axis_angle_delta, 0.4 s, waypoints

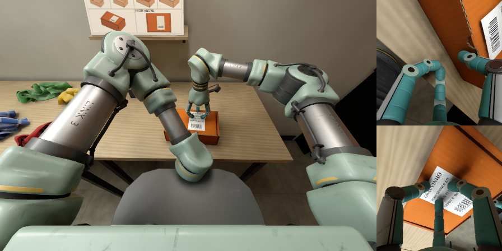R 529 -45 92, 2 0 -100, -100 8 -2, 35, tips 0 -26 147, 22 12 146, -22 12 146. L 372 -29 32, 59 -6 -80, 80 -8 59, 22, tips 0 44 146, 6 -2 144, -7 -2 145. Base. Head 0 50. Camera 100 -1 519, 64 0 -77, 0 -100 0

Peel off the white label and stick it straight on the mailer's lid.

right position: -3.6 0.3 -1.0; rotation: -0.32 -0.68 -0.65 1.5; gripper: 4.2; thumb: 0.0 0.0 0.0; index: 0.0 0.2 0.1; middle: -0.9 0.2 0.3
left position: 0.1 0.0 0.0; rotation: 0.09 0.99 -0.12 0.1; gripper: 2.0; thumb: 0.0 0.4 0.2; index: -0.4 0.0 -0.2; middle: 0.4 0.0 -0.2
head: -0.2 0.0
